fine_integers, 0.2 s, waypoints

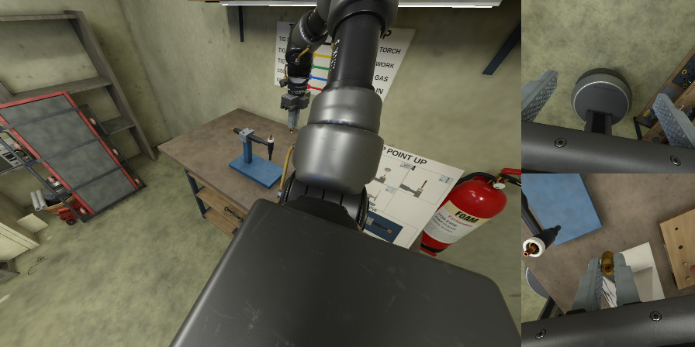R 238 -734 1092, 0 0 -100, -40 -92 1, 15. L 627 85 1104, 0 0 -100, 0 -100 0, 110. Base. Head -66 43. Camera 84 -76 1444, 30 -67 -68, -91 -41 0
23809,-73395,109175,30710,-6351,-48,1455,62694,8544,110372,-31409,-4,-12,11000,0,0,0,-11507,7517

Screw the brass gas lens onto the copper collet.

29170,-66710,111681,31121,-4328,-89,0,62715,8578,110293,-31417,-14,-14,11000,76,3,0,-11485,7512
